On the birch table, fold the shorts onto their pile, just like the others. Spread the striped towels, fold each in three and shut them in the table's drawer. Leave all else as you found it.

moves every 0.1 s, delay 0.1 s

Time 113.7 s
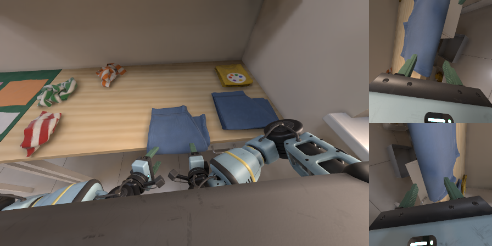C554 R510629305492553584494415553066e580584298 L472628301526550583505585447066e383592246 E494554

Re516528474
Re514527472
R500500500e512525471
Re510525470
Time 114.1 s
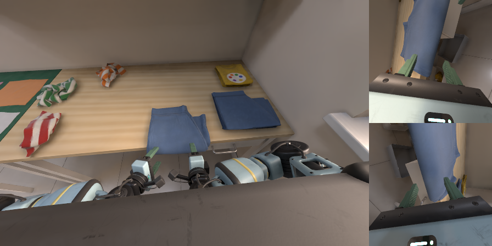C554 R510629305492553584494415553066e587596286 L472628301526550583505585447066e383592245 E494554

R500500501e508524468
R500500500500500501500e506523466
Re504521465
Re501520464
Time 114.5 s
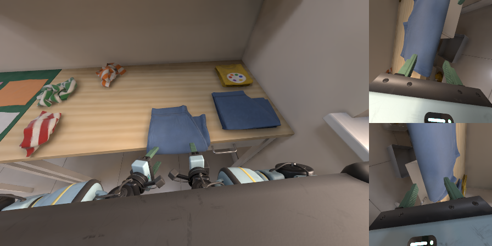C554 R510629305491553584495415553066e591609268 L472628301526550583505585447066e383592245 E494554

R499499500e498519462
Re496518461
R500500500e495516462
Re496510475
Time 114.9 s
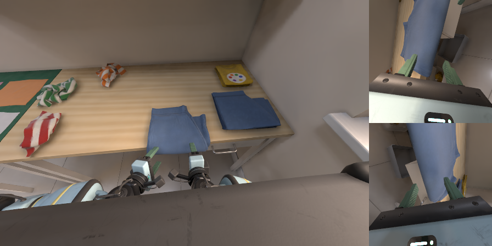C554 R510629305491553584494415553066e590615255 L472628301526550583505585447066e383592245 E494554

hold
hold
R500500501501500500506 L500500500501500500506
L500501500
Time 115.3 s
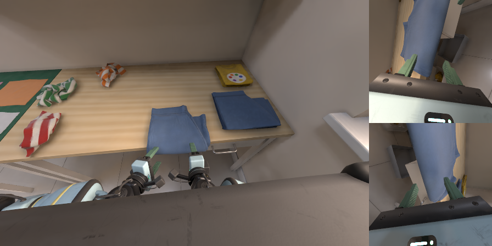C554 R510629305491553584495415553067e589618249 L472628301526550583505585447066e383592245 E494554

R500501501502500500513 L500501501502500500517
R500502502504500501500 L500501502504500500500
R500502503505500501514 L500502502504500501514
R500501503505500500500 L500502502504500501500
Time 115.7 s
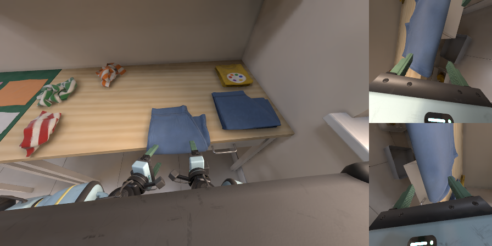C554 R510630306491548587495412548099e590618249 L472628302526546585505587451099e383593244 E494554

R499501504504500500505 L499501504505500500505
R499501505504500500500 L499501505504500500500
R499501506504500501500 L499501505503500500500
R499501507503500501500 L500500506503500500500
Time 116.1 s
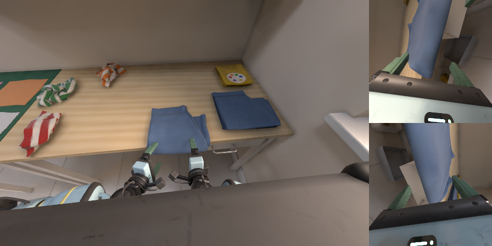C554 R510630308491543590495410543104e590617249 L472629304525541588504590456104e383594244 E494554

R499500509503500500500 L500500508503500501500
R499500510503500500500 L499500511503500501500
R499500511503500500500 L499500512503500500500
R499500509502500500500 L499500510503500500500
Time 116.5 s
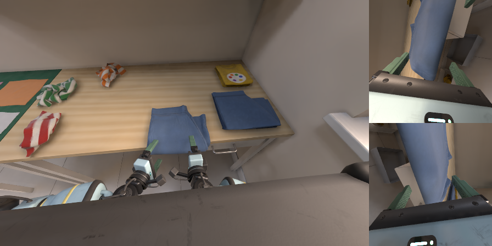C554 R510630312491539592496408539104e590617250 L472629308525537589504592461104e384594244 E494554

R499500507501500501500 L499500507
R500500504 L499500504
hold
hold
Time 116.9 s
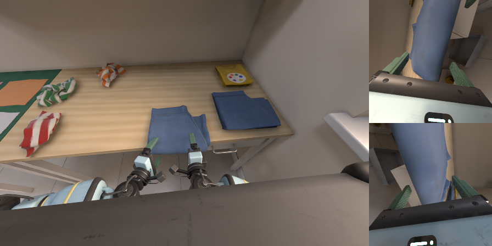C554 R509630314490537592496407537104e590617251 L471629310525535590504593463104e384594245 E494554

hold
R500500500500500500486 L500500500500500500486
hold
L500499500
hold
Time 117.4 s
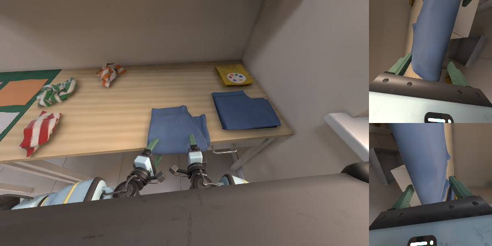C554 R509630314490537592496407537090e590617251 L471629310525536590504593462090e384594245 E494554

R500499500500500500485 L500500500500500500485
L500500500
hold
hold
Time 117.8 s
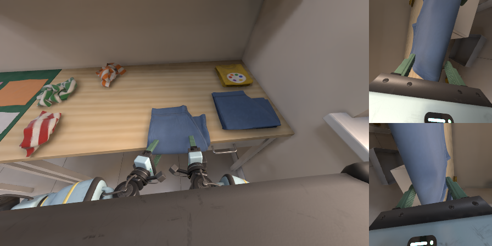C554 R509630314490537592496407537075e590617251 L471629310525536590504593462075e384594245 E494554

R500500500500500500485 L500500500500500500485
L500499500
R500499500
hold
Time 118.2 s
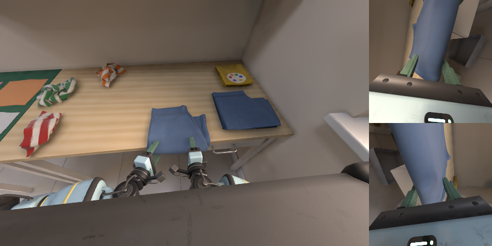C554 R509630314490537592496407537060e590617251 L471628310525536590504593462060e384594245 E494554

hold
R500500500501500500485 L500500500500500500485
hold
R500500500
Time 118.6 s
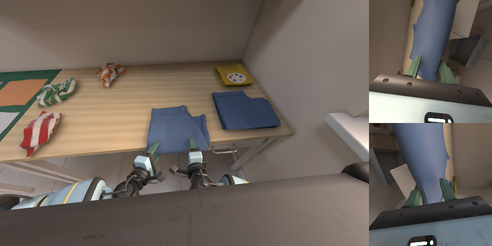C554 R509630314490537593496407536045e590617251 L471628310525536590504593462045e384594245 E494554

hold
R500500500500500500485 L500500500500500500490
R500499500 L500499500500500500490
L500499500500500500495
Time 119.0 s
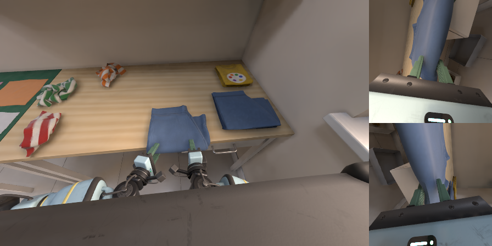C554 R509630314490537593496407536030e590617251 L471628310525536590504593462035e384594245 E494554

hold
hold
hold
R500500500500500500490 L500500500500500500490
R500500500500500500490 L500500500500500500490
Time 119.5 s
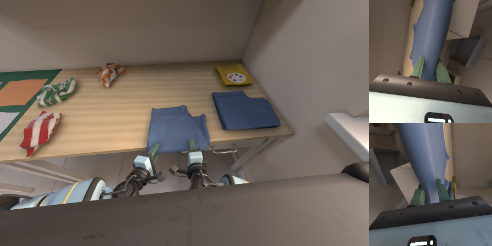C554 R509630314490537593496407537030e590617251 L471628310525536590504593462030e384594245 E494554

R500500500500500500490 L500500500500500500495
R500500500500500500495
hold
hold
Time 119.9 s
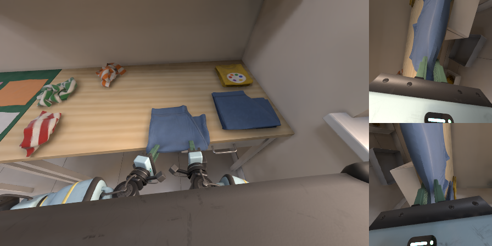C554 R509629314490537593496407537017e590617251 L472628310525536590504593462016e384594245 E494554

R500500501500500500492 L500500500500500500492
R500499501500500500492 L500500500500500500492
R500500500499500500495 L499500501500500500493
R500500500499500500495 L499500501500500500493
